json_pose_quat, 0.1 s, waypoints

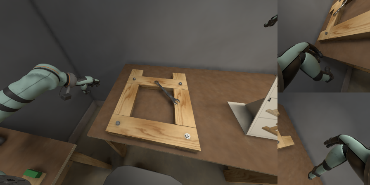R 538 -322 367, 33 -6 -94, 89 35 29, 81, tips 12 -10 103, 18 89 104, 3 90 105. L 467 336 107, 19 4 -98, -84 53 -14, 19, tips 14 -17 90, 14 -62 92, 5 -36 63. Base. Camera 170 17 459, 66 15 -74, 19 -98 -3
{"right": {"position": [0.538, -0.322, 0.367], "rotation": [0.156, 0.567, 0.806, 0.070], "gripper": 0.081, "thumb": [0.012, -0.010, 0.103], "index": [0.018, 0.089, 0.104], "middle": [0.003, 0.090, 0.105]}, "left": {"position": [0.467, 0.336, 0.107], "rotation": [0.092, -0.485, 0.869, -0.029], "gripper": 0.019, "thumb": [0.014, -0.017, 0.090], "index": [0.014, -0.062, 0.092], "middle": [0.005, -0.036, 0.063]}, "base": [0.000, 0.000, 0.000]}

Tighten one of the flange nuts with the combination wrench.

{"right": {"position": [0.537, -0.320, 0.365], "rotation": [0.155, 0.566, 0.806, 0.070], "thumb": [0.012, -0.008, 0.104], "index": [0.018, 0.085, 0.105], "middle": [0.003, 0.087, 0.105]}, "left": {"position": [0.468, 0.336, 0.108], "rotation": [0.089, -0.485, 0.870, -0.029], "gripper": 0.021, "thumb": [0.014, -0.016, 0.090], "index": [0.014, -0.063, 0.092]}}
